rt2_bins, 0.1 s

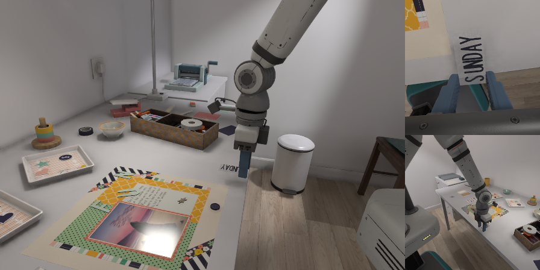R 349 373 781, 0 -1 -100, 95 -32 0, 35. Camera -210 505 1106, 92 -4 -39, -3 -100 4

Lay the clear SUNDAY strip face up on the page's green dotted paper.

0 123 138 128 128 128 114 179
